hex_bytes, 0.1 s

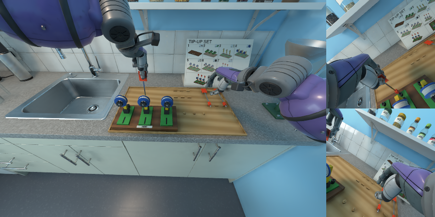R 201 256 386, -17 92 36, -14 -38 91, 22, tips 15 28 124, 23 65 125, 6 65 125, -10 40 66. L -82 210 415, 0 100 8, -3 8 -100, 0, tips 15 -41 123, 24 -51 125, 6 -51 125, -10 -42 56. Base. Head 2 44. Camera 425, 0 69 72, 100 0 0

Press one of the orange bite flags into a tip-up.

7CC8328118DC7EC72AC60800800800800800800800800800800800800800800800800800800FF4800800800800800800800800800800800800800800800800800
